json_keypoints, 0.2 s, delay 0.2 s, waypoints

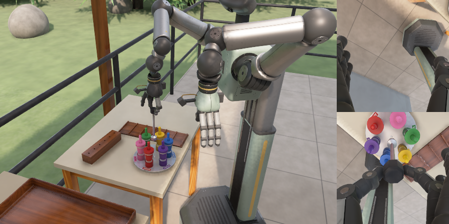R 454 47 296, 2 -2 -100, 34 -94 2, 24, tips 0 -21 144, 23 78 145, 0 21 146, -23 78 145. L 336 449 437, 0 0 -100, 0 -100 0, 126, tips 0 76 145, 23 -74 147, 0 -74 147, -23 -74 147. Base. Camera 605 1230 974, -16 -85 -50, -98 18 1
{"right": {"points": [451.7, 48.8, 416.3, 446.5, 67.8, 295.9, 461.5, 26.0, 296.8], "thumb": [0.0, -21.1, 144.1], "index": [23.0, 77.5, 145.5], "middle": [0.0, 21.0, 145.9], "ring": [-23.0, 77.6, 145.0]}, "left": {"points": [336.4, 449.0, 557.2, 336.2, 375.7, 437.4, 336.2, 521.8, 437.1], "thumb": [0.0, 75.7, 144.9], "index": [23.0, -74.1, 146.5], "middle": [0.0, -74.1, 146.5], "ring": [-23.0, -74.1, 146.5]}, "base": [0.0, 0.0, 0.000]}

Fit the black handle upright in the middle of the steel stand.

{"right": {"points": [448.9, 49.6, 350.0, 446.4, 62.2, 229.7, 456.3, 33.4, 230.3], "thumb": [0.0, 3.2, 132.8], "index": [23.0, 78.4, 144.9], "middle": [0.0, -15.5, 127.1], "ring": [-23.0, 77.4, 145.1]}, "left": {"points": [336.4, 448.8, 557.1, 336.3, 375.7, 437.2, 336.3, 521.8, 437.1]}, "base": [-0.1, 0.2, -0.001]}
